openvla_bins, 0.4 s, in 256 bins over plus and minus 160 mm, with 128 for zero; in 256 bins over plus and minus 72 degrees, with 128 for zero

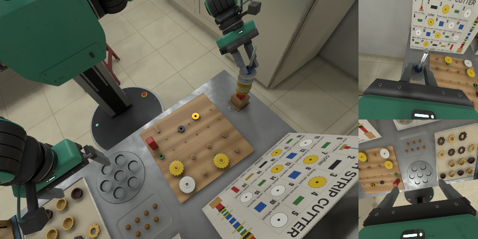R -221 131 427, 12 43 90, -81 56 -16, 110. L 219 -163 583, 49 83 28, -83 54 -14, 31. Camera 1457, -13 -43 -90

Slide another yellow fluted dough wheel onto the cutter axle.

128 128 128 128 128 128 255 121 117 125 128 128 128 73
